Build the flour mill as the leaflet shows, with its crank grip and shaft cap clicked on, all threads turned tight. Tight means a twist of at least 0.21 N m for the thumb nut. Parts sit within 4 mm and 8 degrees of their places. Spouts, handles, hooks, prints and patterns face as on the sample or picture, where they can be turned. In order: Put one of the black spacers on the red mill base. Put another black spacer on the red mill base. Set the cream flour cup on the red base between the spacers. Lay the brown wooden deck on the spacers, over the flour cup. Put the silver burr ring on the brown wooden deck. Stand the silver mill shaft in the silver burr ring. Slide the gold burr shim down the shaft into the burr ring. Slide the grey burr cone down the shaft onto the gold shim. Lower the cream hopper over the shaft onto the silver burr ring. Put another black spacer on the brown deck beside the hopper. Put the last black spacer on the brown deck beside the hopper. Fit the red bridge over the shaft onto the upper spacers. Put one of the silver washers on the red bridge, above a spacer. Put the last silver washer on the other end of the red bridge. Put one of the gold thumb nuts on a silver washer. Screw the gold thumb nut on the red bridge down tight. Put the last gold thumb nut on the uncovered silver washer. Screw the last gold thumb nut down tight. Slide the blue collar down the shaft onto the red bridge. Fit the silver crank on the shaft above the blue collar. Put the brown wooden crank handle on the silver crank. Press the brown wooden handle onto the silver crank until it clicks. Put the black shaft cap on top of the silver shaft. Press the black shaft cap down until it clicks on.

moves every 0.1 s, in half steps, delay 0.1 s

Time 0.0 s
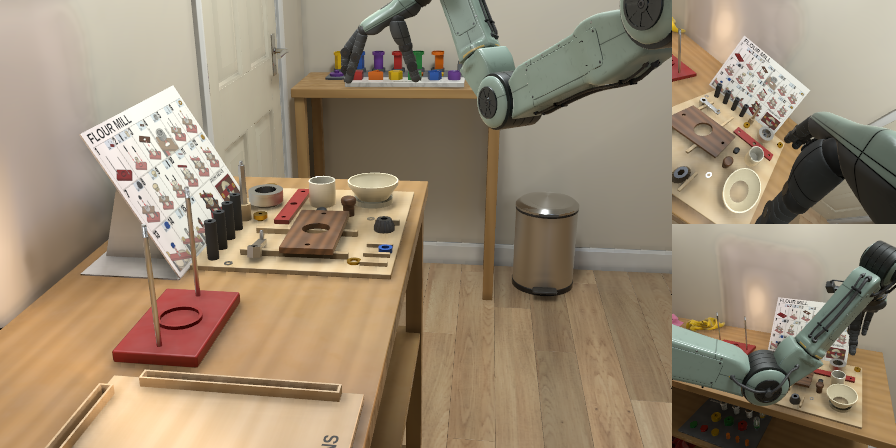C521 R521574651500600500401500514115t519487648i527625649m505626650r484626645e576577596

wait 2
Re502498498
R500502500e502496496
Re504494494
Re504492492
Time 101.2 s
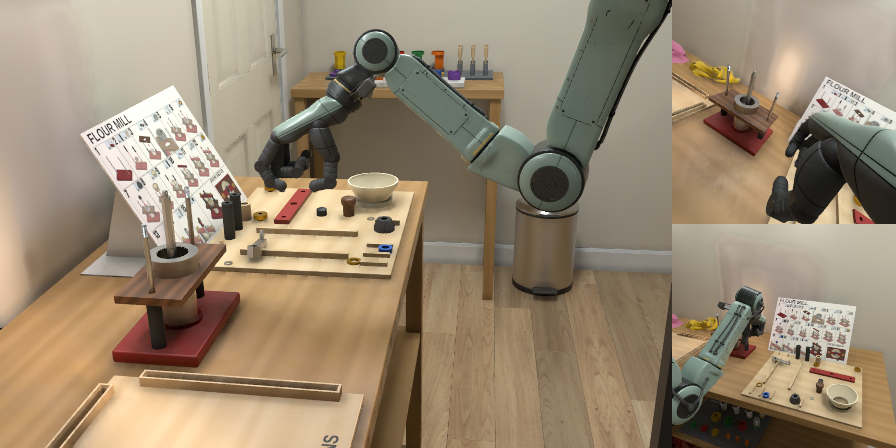C521 R483605556495597478400496507020t522529629i523584630m508552590r487548580e585596542

R563550552492494498500
R553558543494494498500
R540562534496496498500
R530564524498498498500
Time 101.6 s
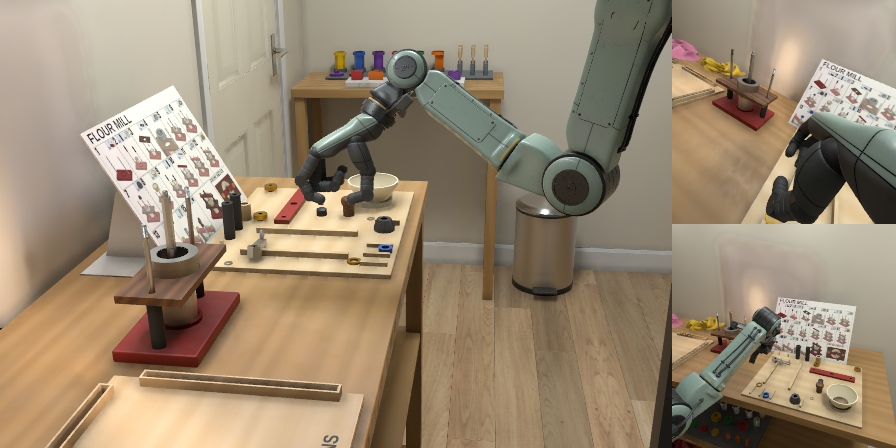C521 R498616567496596471400497503020t522529629i523584630m508552590r487548580e595598542

R521562517498498498500
R513558511
R506556506
R502548502500500500500
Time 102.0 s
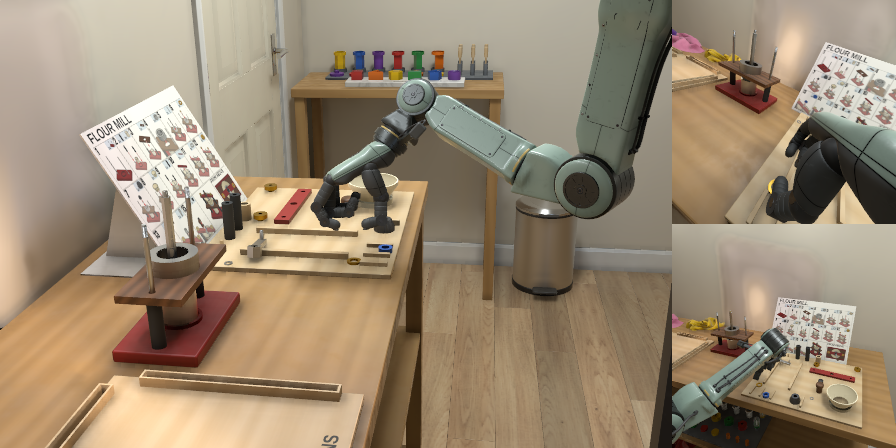C521 R503630572497595469400497501020t522529629i523584630m508552590r487548580e599599540

R500536500
R500518500
hold
hold
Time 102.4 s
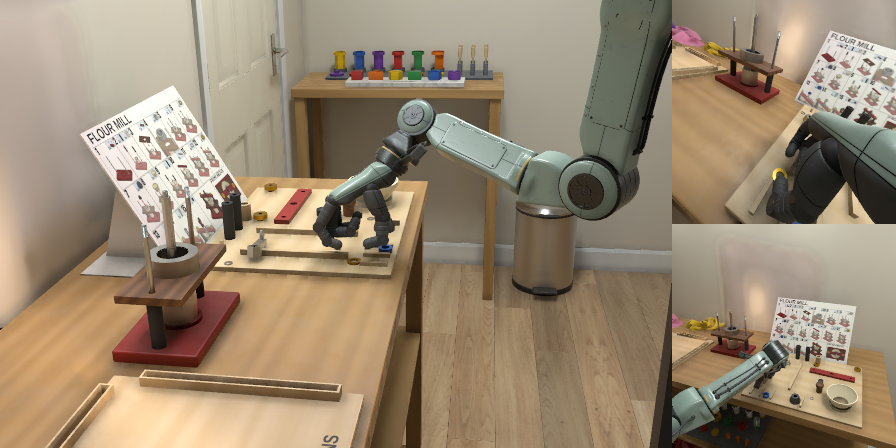C521 R503638572497595469400497501020t522529629i523584630m508552590r487548580e600599539

hold
R500500500
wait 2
R500512500
R500526500
R500530500
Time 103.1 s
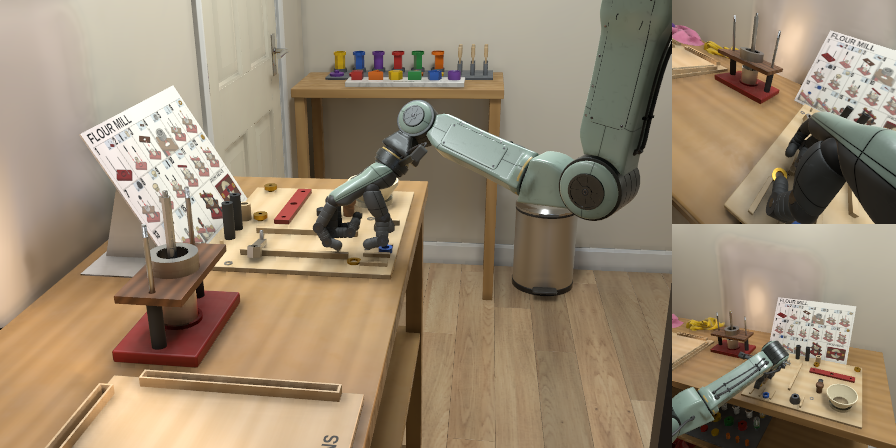C521 R503639572497595469400497501020t522529629i523584630m508552590r487548580e600599539

R500526500
R500514500
R500504500
hold
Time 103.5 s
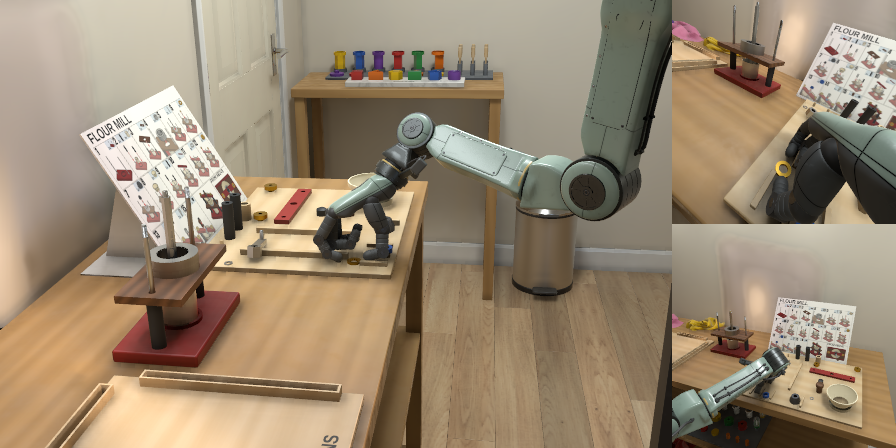C521 R503644572497595469400497501020t522529628i523584630m508552590r487548580e600599539

hold
Rt499503500i500497500
Rt500505500i501495500
hold
Ri501495500
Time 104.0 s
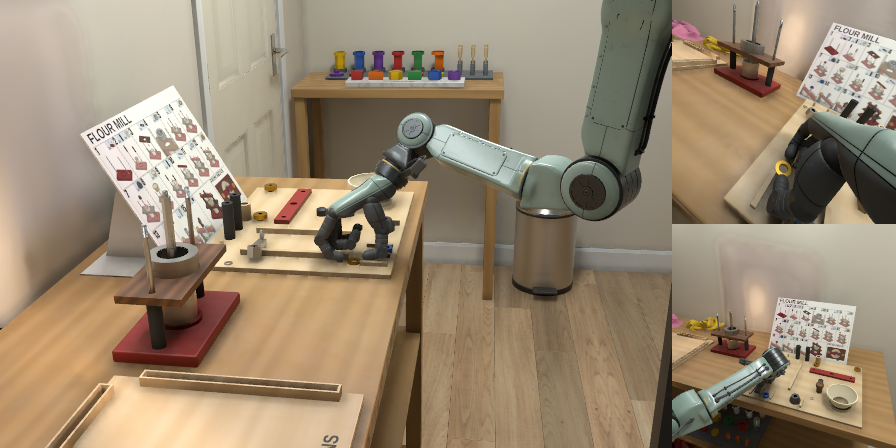C521 R503644572497595469400498501016t523532628i523580630m508552590r487548580e600599539

Ri500496501
Rt499501501i500496501
Rt499502500i500495500
Rt500504501i501494500
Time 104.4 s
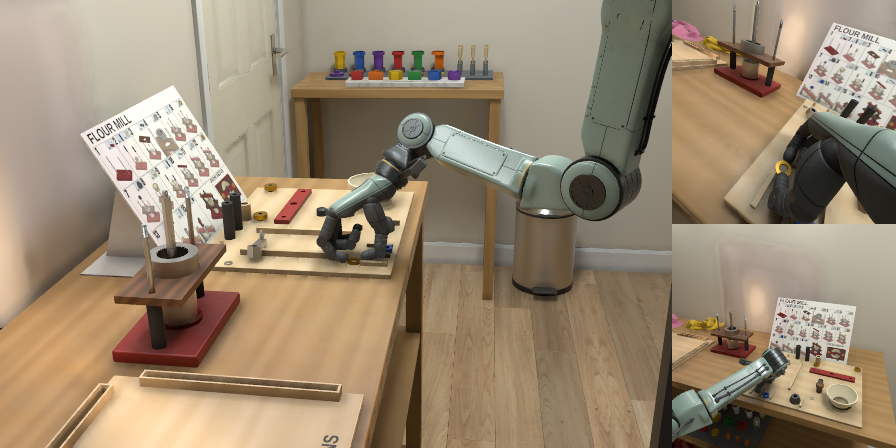C521 R503644572497595469400498501011t523534628i524576631m508552590r487548580e600599539

R500502500t500504500i501494499
Rt500501499i501498498
Rt500505498i501495497m500500497r500500497
Rt500508496i501492495m500499496r500500496
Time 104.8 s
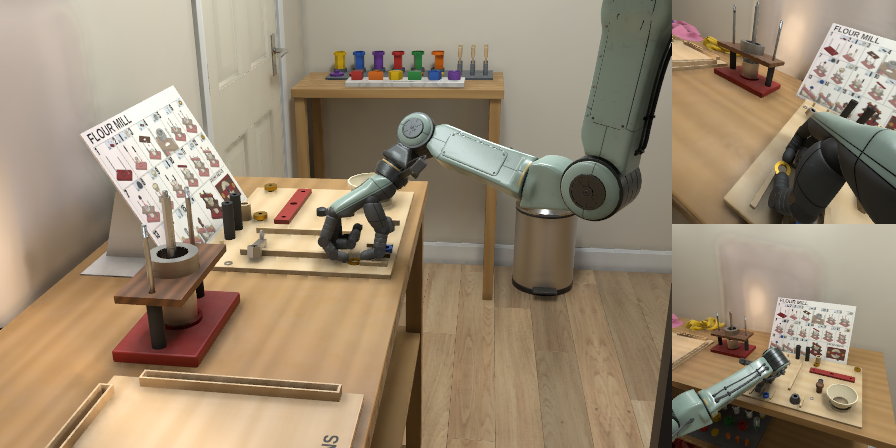C521 R503644572497595469400497501009t523535629i524573631m508552590r487548580e600599539

Rt500508497
Rt500509497i501491496m500500496r500500496
Rm500500496
Ri502490496m500500496r500500497
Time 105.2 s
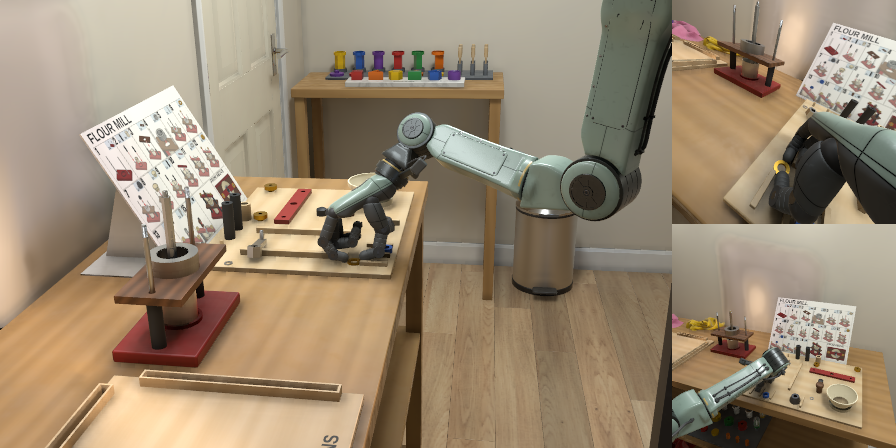C521 R503644572497595469400497501008t523536629i524573631m508552584r487548574e600599539

Rm500500496r500501497
R500500500
R500496500m500500496r500501497
R500488498t500507497i501492496m500501497r500501497
